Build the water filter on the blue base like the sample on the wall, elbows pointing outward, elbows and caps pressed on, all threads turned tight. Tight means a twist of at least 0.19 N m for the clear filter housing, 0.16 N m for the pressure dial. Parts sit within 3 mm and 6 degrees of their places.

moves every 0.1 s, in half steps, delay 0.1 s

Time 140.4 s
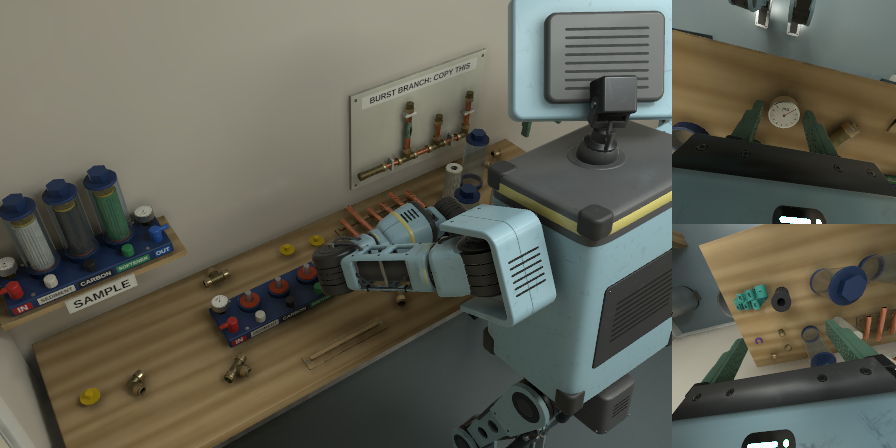C542 R634733603500600500416500446110e708689585 L562790520500600500415500447056e497734478

hold
hold
L500500500500500500460
L500500500500500500460
L500500500500500500460
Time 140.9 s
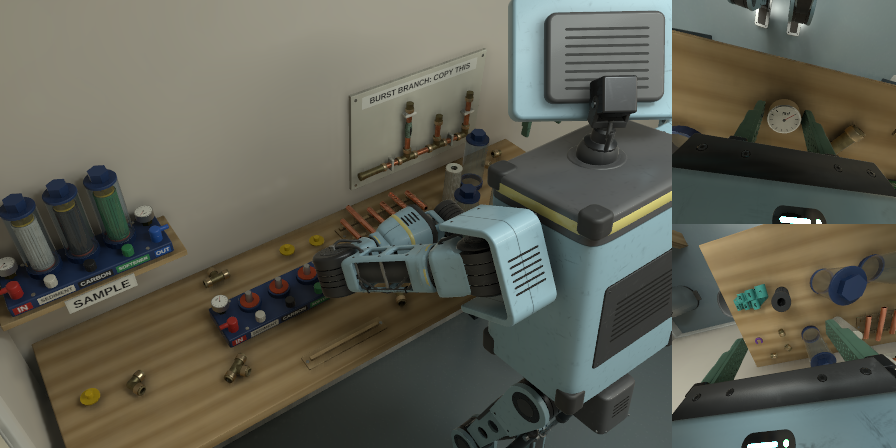C542 R634733604500600500416500446110e708689585 L562791520500600500415500447042e498735478

L500500500500500500490
L500500500500500500490
L500500500500500500490
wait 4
L498476501500498500500
L494450500500494500500
L474432506500480500500e480462499
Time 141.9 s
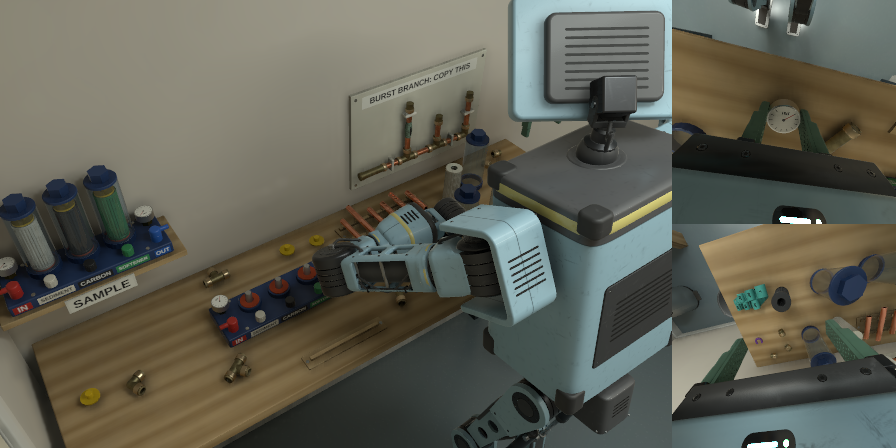C542 R634733604500600500416500446110e708689585 L562786520500600500417500445041e497733478

L452430514500460500500
L426448520500440500500
L405474522498424501500
L398488525500418500500
L398490525500416500500
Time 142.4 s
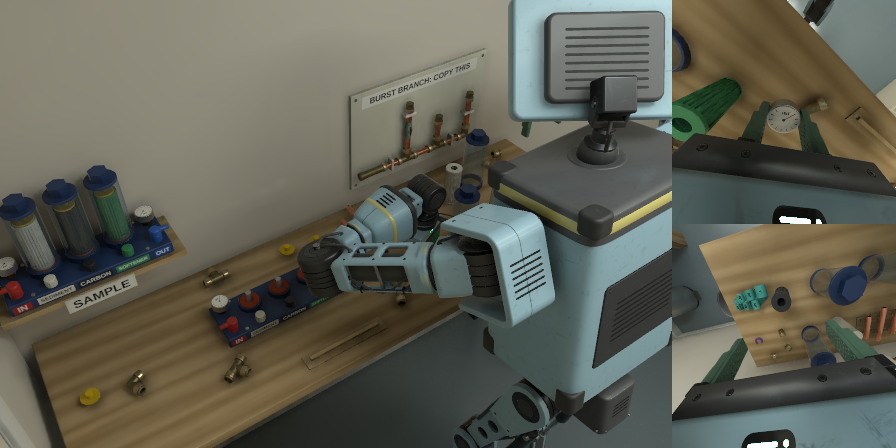C542 R634733603500600500416500446110e708689585 L541775525500600500460500408041e489725468

L398490525501416502500e481480460
L398490525501418502500
L398488525501418502500
L398490525500416500500
L398490525501416502500
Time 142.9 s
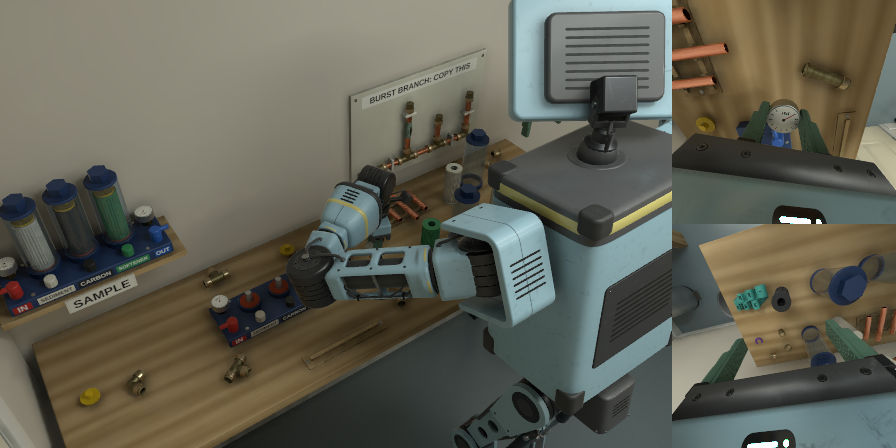C542 R634733603500600500416500446110e708689585 L513771532501600500538499407041e485722460

L400490524501418502500
L407490521501426502500e496486502
L419492518501436502500
L441508514501454502500
L464526508501470502500
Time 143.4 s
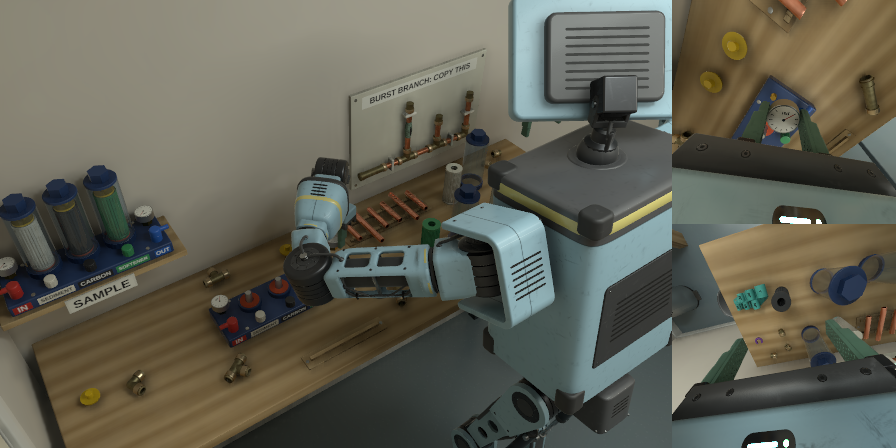C542 R634733603500600500416500446110e708689584 L492769537501600500584500446041e485719460

L484530504501486502500
L496524502500496500500
L500516500
L500510500
hold
